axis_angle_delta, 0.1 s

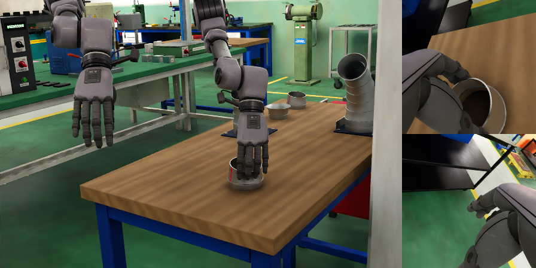R 623 0 215, 0 0 -100, 100 0 0, 96, tips 15 -12 123, 26 105 124, 5 106 125, -16 106 122, -40 102 103. L 442 310 54, -17 -7 -98, -98 11 16, 75, tips 15 -4 126, 25 -93 126, 5 -95 125, -15 -90 122, -37 -91 108. Base. Camera 1620 148 485, -96 5 -28, 6 100 -5

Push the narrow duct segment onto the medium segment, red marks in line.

right position: 0.0 0.0 0.0
left position: -0.5 0.1 1.0; rotation: 0.12 0.14 -0.98 1.5; gripper: 6.0; thumb: 0.2 -3.0 -0.2; index: -0.1 1.6 0.0; middle: 0.0 1.3 -0.1; ring: 0.0 0.4 0.0; little: 0.0 0.0 0.0
base: 0.0 0.0 0.0
